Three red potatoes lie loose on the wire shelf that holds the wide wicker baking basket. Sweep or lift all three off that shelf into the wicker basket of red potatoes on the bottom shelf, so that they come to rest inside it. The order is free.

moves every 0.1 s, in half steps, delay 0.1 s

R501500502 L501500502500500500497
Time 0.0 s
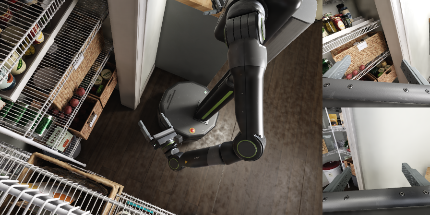C569 R588734498404507473472497596110e684682482 L516723320448509585579542544110e593665283

R500500500 L491498506503496492500
R499500498 L476496514509488479491
R496500495 L460494525516480465500
R494500490 L446492532524472454486
R494500485 L438490534530466447500
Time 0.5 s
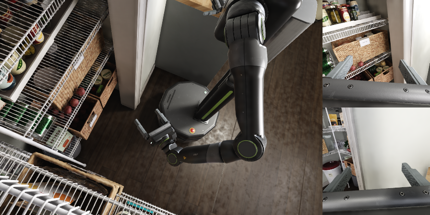C569 R587734497404507473472497596110e684682482 L509722324441512580580522556096e594665283

R493500481 L438490534535464447494
R491500478 L438492534539462448500
R490500474 L438492534544460448494
R489500472 L440490533547460451500
R488500470 L441492535550460452495
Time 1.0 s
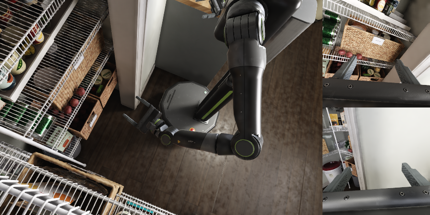C569 R584734490404507473472497596110e684684474 L490720334422520559546455576084e592669285

R487500468 L441492535552460453500
R487500467 L440492533554460452493
R486500465 L439492535558458451500
R486500465 L436492539562456451494
R487500467 L434494539564454450500
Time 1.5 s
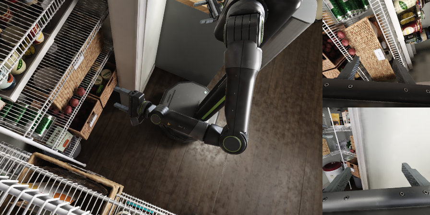C569 R580734480404507473473497596110e682686464 L473718343414531540489411545066e584680292

R487500467 L434494539566454450496
R487500467 L435494541566452450500
R487500468 L437492542563452449500
R490500470 L437492542561450448500
R491500471 L439494542558448446500
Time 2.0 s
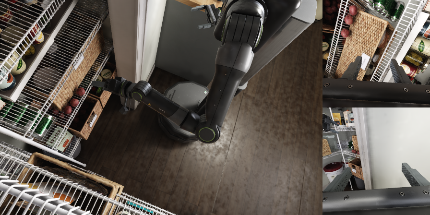C569 R577734471404507473473497596110e679687454 L455716354419552526442423472062e563692305

R490500474 L440496544556444445500
R491500478 L442496543552442442500
R494500481 L447496541548442442500
R496500484 L453494538541442442500
R499498487 L465494531529452449500
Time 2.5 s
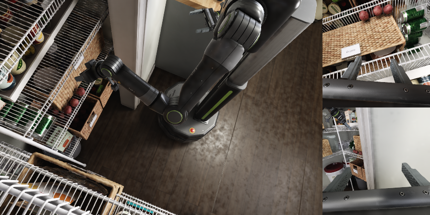C569 R574734464404507473473497596110e676688446 L439715366442579519449483416062e533692324

R501498493 L477494522519464462500
L490496513511478478500
R504500499 L500496504503492492500
hold
hold
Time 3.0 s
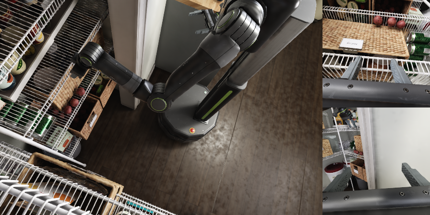C569 R574734463404507473472497596110e676688445 L435715369455587518463500407062e523689330

hold
hold
hold
R503498503
hold
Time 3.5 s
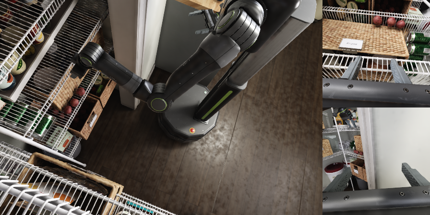C569 R574734463404507473472497596110e676688445 L435715369455587518463500407062e523689330

hold
hold
R503502501 L503500501
R503510501e499510503 L503508501e499510503
R503520501e500522500 L505518502e498520501
R503528501e500530500 L504526500e498530501
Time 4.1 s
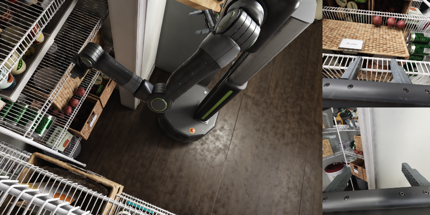C569 R574735463404507473472497596110e676689445 L435716369455587518463500407062e523690330

R503534501e500536500 L503532501e498536501
R503544501e498542501 L503542501e499540503
R503552501e495546504 L503550501e501544504
R503546501e497544503 L503544501e499542503
R503542501e498542501 L503540501500500500500e499540503
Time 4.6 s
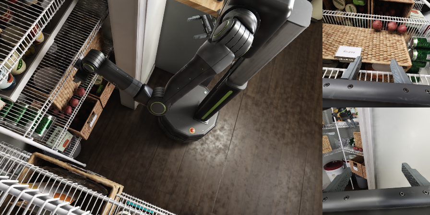C569 R574746463404507473472497596110e675699446 L435727369455587518463500407062e524700330

R503538501e500540500 L503534501e496538501
R501538502e500540500 L503536501e498540501
R503540501e500542500 L503538501e499540503
R503542501e498542501 L503540501e499542503
R503538501e500542500 L503538501e498540501
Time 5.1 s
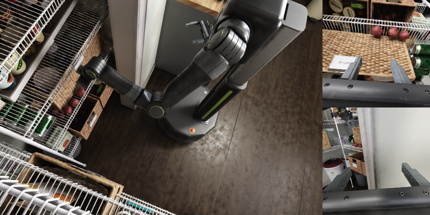C569 R574758464404507473472497596110e675710446 L435738369455587518463500407062e524711331

R503540501e500542500 L503538501e498542501
R503542501e498542501 L503538501e499542503
R503540501e498542501 L503538501e499540503
R501536502e500540500 L503536501e498538501
R503538501e500540500 L503536501e498540501
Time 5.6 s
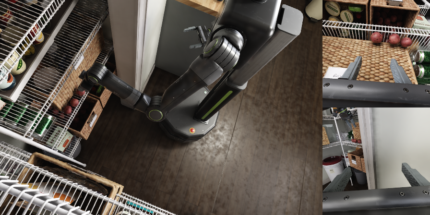C569 R574769464404507473472497596110e675722446 L435750369455587518463500407062e524723331

R502540499e500542500 L503538501e498540501
R502540499e500542500 L503538501e498540501
R503540501e500542500 L503538501e498540501
R503540501e500542500 L503538501e498540501
R503540501e500542500 L503538501e498540501
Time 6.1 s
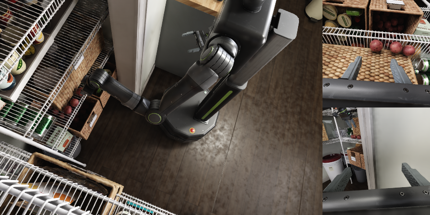C569 R574781464404507473472497596110e675735446 L435762369455587518463500407062e524736331

R503540501e500542500 L503538501e498540501
R503540501e500542500 L502538499e498540501
R503540501e500542500 L502538499e498540501
R501534502e502540499 L503532501e496538501
R500524500e503534497 L503522501e496532500
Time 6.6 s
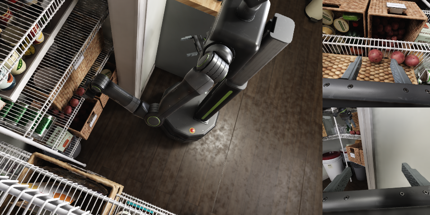C569 R574791464404507473472497596110e675744446 L435772369455587518463500407062e524745330

R502516499e501520497 L503512501e496520500
hold
L503500501
hold
hold
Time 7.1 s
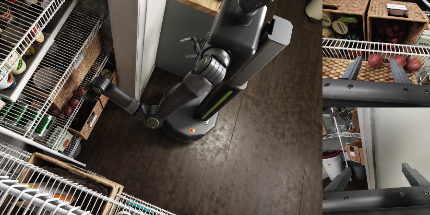C569 R574795464404507473472497596110e676749445 L435775369455587518463500407062e523750330

hold
L480510508499500498500
L459524516498498494500
L453532523498498494500
L457536522499500496500
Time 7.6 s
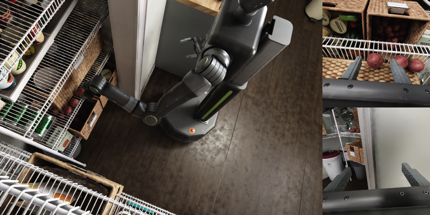C569 R574795463404507473472497596110e676749445 L431778370457589517464500407062e520749335

L469536515
L480532508
L491518504
hold
hold
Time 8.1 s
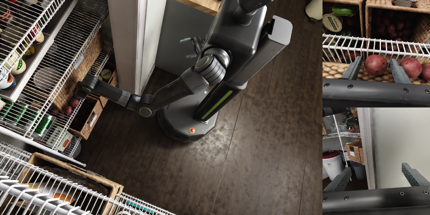C569 R574795464404507473472497596110e676749445 L422787374458589517464500407062e515747343

L504498500500500500496
hold
hold
hold
L502498499498500501496
hold
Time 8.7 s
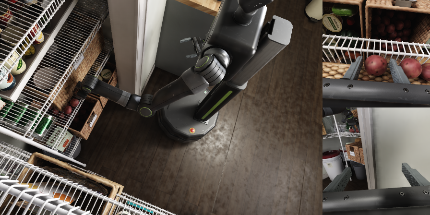C569 R574795464404507473472497596110e676749445 L422787374458589516464500407054e515747343

L501498502500500500496
hold
L503498501500500500496
hold
L503498501500500500496
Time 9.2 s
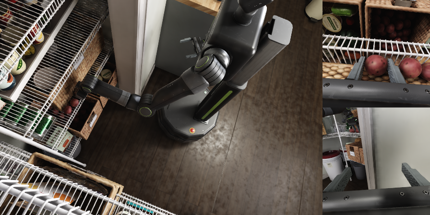C569 R574795464404507473472497596110e676749445 L422788374458590516464500407047e515747343

hold
L503498501500500500496
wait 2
L509480494501500504500
L516464487503500507500
L524464475507498517500
L531474464510498524500
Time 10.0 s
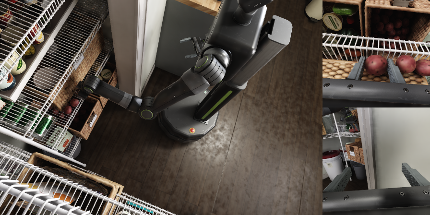C569 R574795464404507473472497596110e676749445 L424783372455587517464500407046e516748340

L524482454511500528500
L514484449512500530500
L505486455511500528500
L502488462509500522500
L500492478505500513500
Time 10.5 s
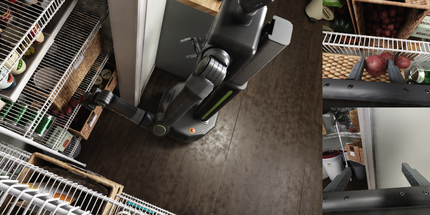C569 R574795463404507473472497596110e676749445 L429779358433570525465500406046e533750319

hold
hold
hold
R503500501
R503506501e500508500 L502504499e500508500
R503518501e500520500 L502516499e500520500
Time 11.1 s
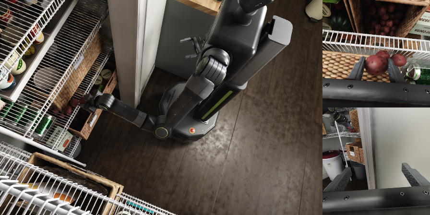C569 R574795464404507473472497596110e676749446 L428779357432568526465500406046e534751318

R503532501e500534500 L503530501e500534500
R501542502e498542501 L503540501e501542502
R500550500e494546502 L503548501e502546506
R502550499e496544501 L503546501e502544506
R503544501e498542501 L503542501e501542502
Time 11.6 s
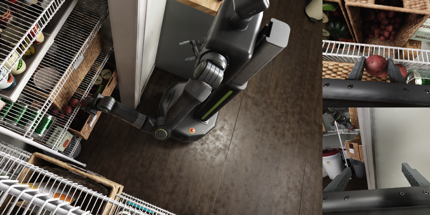C569 R574807464404507473472497596110e675760446 L429790357432568526465500406046e534762318

R503538501e500540500 L503538501e501542502
R503538501e500540500 L503536501e500540500
R503540501e500540500 L503536501e500540500
R501538502e500540500 L501534502e498540501
R501536502e500540500 L501534502e498540501
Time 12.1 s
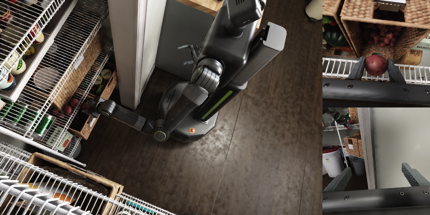C569 R574817464404507473472497596110e675769446 L429800357432568526465500406046e534771318

R502538499e500540500 L503534501e500540500
R502540499e499540498 L502536499e500540500
R503540501e500540500 L502538499e500542500
R501534502e502540499 L503534501e500540500
R501522502e505532496 L503522501e497534497
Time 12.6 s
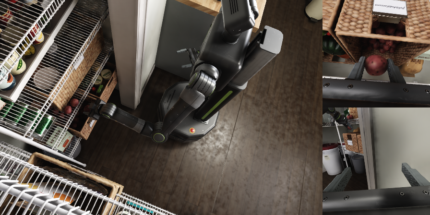C569 R574828464404507473472497596110e675780446 L429811357432568526465500406046e534782318

R502510499
hold
hold
hold
hold
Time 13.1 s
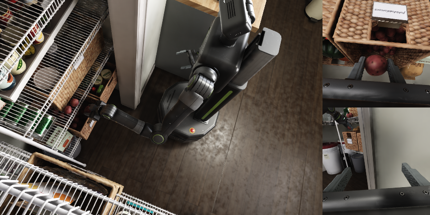C569 R574831464404507473472497596110e676784445 L429814357432568526465500406046e534786317

L488512507
L473526513499500503500
R501500502 L461536516
L457540517
L458542519
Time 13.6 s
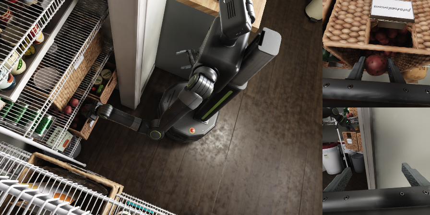C569 R574831464404507473472497596110e676785445 L420822360431568526465500406046e528787326

L457542517
L457542517
L457540517500498500500
L465534514
L475524512500500500516
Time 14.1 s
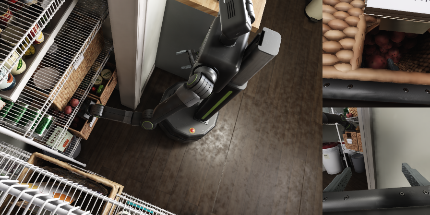C569 R574831464404507473472497596110e676785445 L409833365431568526465500406046e520786337

L489512504
hold
hold
hold
hold
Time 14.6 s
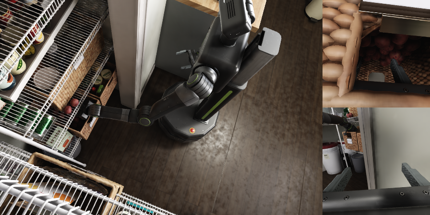C569 R574831464404507473472497596110e676784445 L407835365431568526465500406062e516783342

hold
hold
hold
L519480494
L538460487
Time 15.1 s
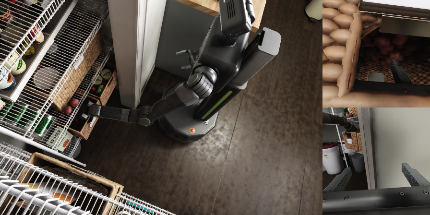C569 R574831464404507473472497596110e676785445 L408834365431568526465500406062e517784340

L555446480
L562438477
L566434478
L563432479500498500500
L554428485500490496500
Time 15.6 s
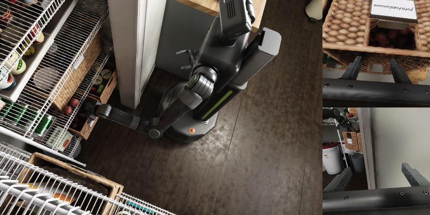C569 R574831464404507473472497596110e676785445 L424818359431568525466500406062e531787322

L544422491499480492500
L527424498500472489500
L516428502499468487500
L510430504499466487500
L511430506501466487500
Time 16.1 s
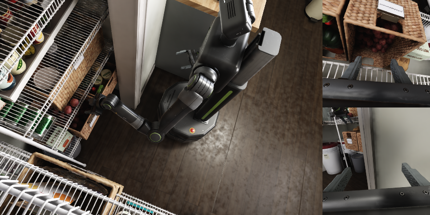C569 R574831464404507473472497596110e676785446 L431800358433574509488501401062e529784319

L509432507501466487500
L505432507498466486500
L497438508498468486500
L490444508499470487500
L486456508500476489500
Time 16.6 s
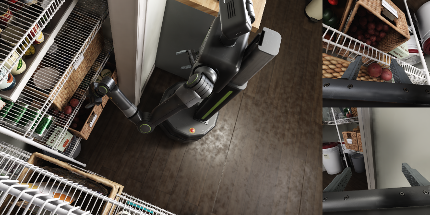C569 R574831464404507473472497596110e676785445 L431781360445583488522501403062e512776333

L488468507500482494500
L494482502
hold
L502498499500500500500
hold
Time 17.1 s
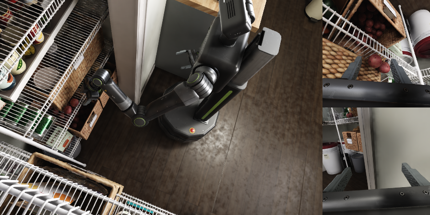C569 R574831464404507473472497596110e676785445 L430777360449584484530500405062e507773338

L498500501
L481508495501500493500
L461516488504502488500
L451524485504502488500
L454532486504500488500
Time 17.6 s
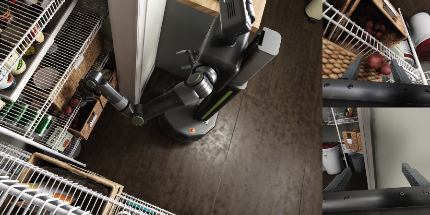C569 R574831464404507473472497596110e676785445 L422781358455588486530500405062e504769339

L466534490
L480532493
L492520497
hold
hold
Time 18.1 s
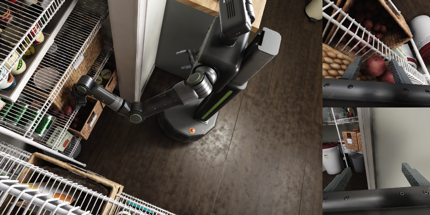C569 R574831464404507473472497596110e676784445 L416788356458590487530500405062e502768341

L503496501500502500496
hold
hold
hold
L503498501500500500496
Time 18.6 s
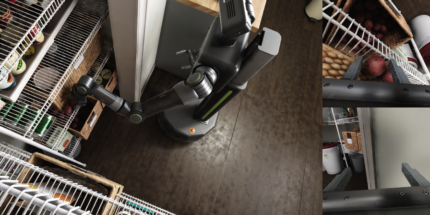C569 R574831464404507473472497596110e676784445 L416788356458590487529500404058e502768341

hold
L503498501500500500496
hold
L503498501500500500496
hold
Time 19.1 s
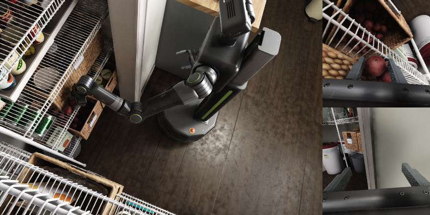C569 R574831464404507473472497596110e676785445 L416788356458590487529500404046e502768341

L503496501498500501496
hold
L503496501501500502496
hold
L502498499500500500496
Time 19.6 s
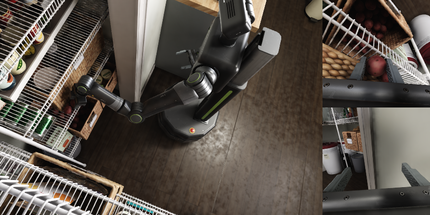C569 R574831464404507473472497596110e676785445 L417788356458590487529500404041e502768340

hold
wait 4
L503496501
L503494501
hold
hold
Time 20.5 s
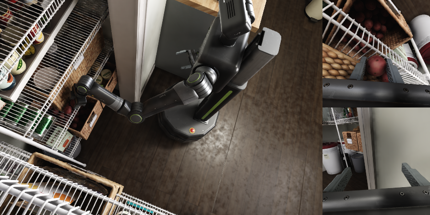C569 R574831464404507473472497596110e676784445 L416787356458590487529500404041e502768341

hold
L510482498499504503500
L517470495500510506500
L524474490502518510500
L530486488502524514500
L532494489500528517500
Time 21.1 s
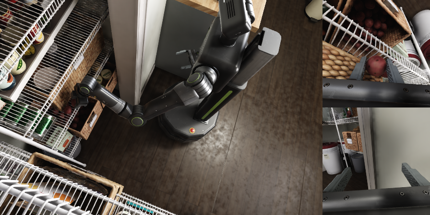C569 R574831464404507473472497596110e676784445 L419783355453588491522501402042e505768335

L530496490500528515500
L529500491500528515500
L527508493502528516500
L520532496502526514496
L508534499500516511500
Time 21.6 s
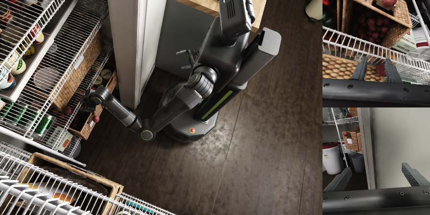C569 R574831464404507473472497596110e676785445 L428784352438579507492503400038e520773315

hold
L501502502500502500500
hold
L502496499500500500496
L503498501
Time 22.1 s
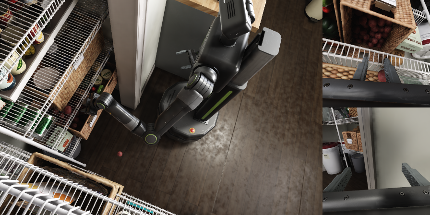C569 R574831464404507473472497596110e676785446 L428788352437577510487502401030e522774314

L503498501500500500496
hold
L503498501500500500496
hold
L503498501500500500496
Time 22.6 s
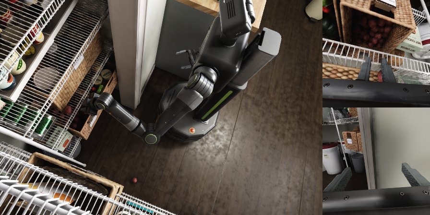C569 R574831464404507473472497596110e676785446 L428788352437577510487503401022e522774314

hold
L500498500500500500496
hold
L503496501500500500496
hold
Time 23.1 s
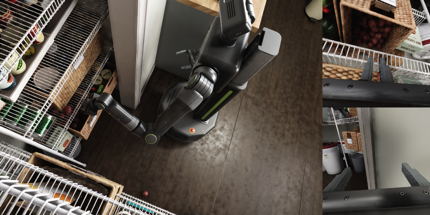C569 R574831464404507473472497596110e676785445 L428789352437577510487503401014e522774314

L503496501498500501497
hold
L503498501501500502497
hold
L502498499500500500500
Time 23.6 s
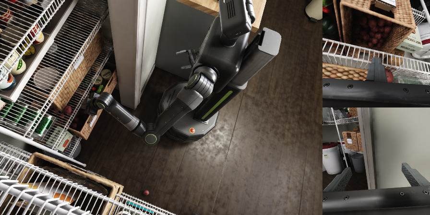C569 R574831464404507473472497596110e676785445 L428788352437577510487502401000e522774314

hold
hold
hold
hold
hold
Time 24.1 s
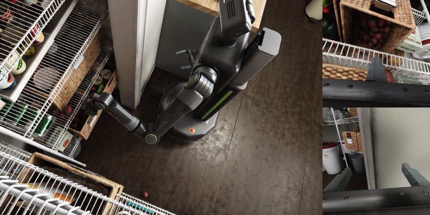C569 R574831464404507473472497596110e676785446 L428788352437577510487502401000e522774314

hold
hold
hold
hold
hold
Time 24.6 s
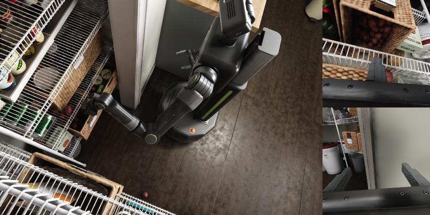C569 R574831464404507473472497596110e676785446 L428788352437577510487502401000e522774314

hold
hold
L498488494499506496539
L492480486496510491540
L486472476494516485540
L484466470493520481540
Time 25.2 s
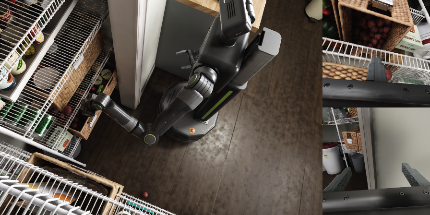C569 R574831464404507473472497596110e676785446 L426785349443581513480501402000e518768312

L484462470493520481540
L486464471493520483540
L488470477495516487540
L493478483496510491540
L499488492498504494540
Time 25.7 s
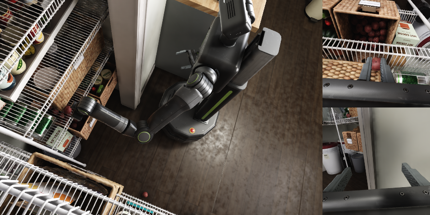C569 R574831464404507473472497596110e676785446 L422778342457589516465500406025e510759313

L501494497499502498530
hold
hold
hold
hold
L480508510
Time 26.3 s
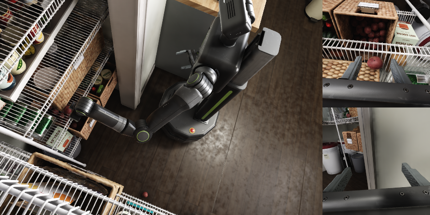C569 R574831464404507473472497596110e676785446 L422777341459589517464500407062e509757314

L456516520
L449524523
L453530521
L465534514
L480530508
